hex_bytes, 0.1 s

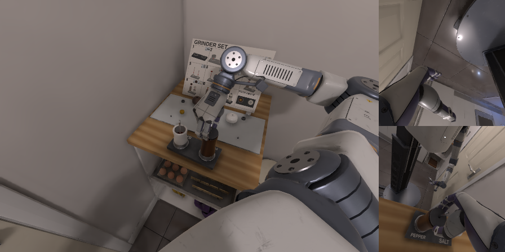R 67 392 342, 0 100 -1, -65 -1 -76, 43, tips 15 16 124, 24 75 125, 7 74 125, -10 43 56, -22 42 51. L -213 830 -155, 57 21 -80, 48 -87 12, 96, tips 15 12 123, 21 -106 124, 4 -106 125, -13 -107 122, -28 -104 102. Base. Head -37 47. Camera 1412, 0 73 68, 100 0 0

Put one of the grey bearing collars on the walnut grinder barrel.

800800800800800800B067F379381380C84080D80082D80D800800800800800800800800800800800800000800800800800800800800800800800800800800800800800800800800800
